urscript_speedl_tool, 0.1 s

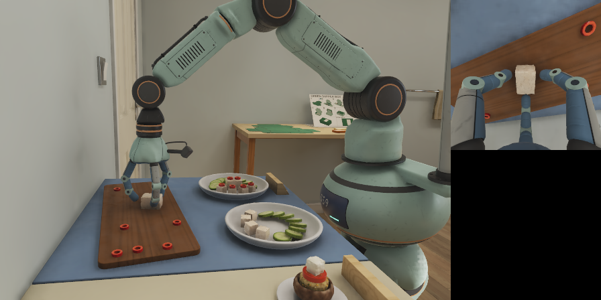R -176 270 725, -1 100 0, -53 -1 -85, 55, tips 0 -35 147, 30 18 146, -31 18 146. Base. Camera 309, 1 20 98, 100 -3 0

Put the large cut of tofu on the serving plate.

speedl(in_tool([0.000, 0.000, 0.000, 0.00, 0.00, 0.00]), a=5)
rq_move(166)
set_thumb([0.000, 0.051, 0.000])
set_index([-0.046, -0.016, 0.001])
set_middle([0.042, -0.020, 0.001])
set_base([0.000, 0.000, 0.00])
